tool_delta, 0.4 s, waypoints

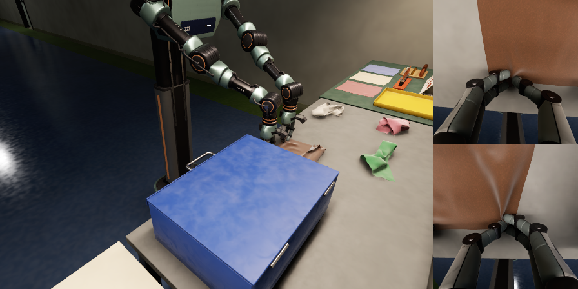R 224 621 914, 7 100 1, -66 5 -75, 0, tips 0 -6 146, 12 4 147, -12 5 146. L 331 621 1042, 4 100 2, -66 4 -75, 3, tips 0 19 145, 12 -1 146, -12 -2 146. Base. Camera 1458, 0 54 84, 100 0 0

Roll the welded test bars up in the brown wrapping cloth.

R501500501501500500500t500526484i500480489m500481490 L499500502499499500497t500492498i500505498m500503498 B500500500
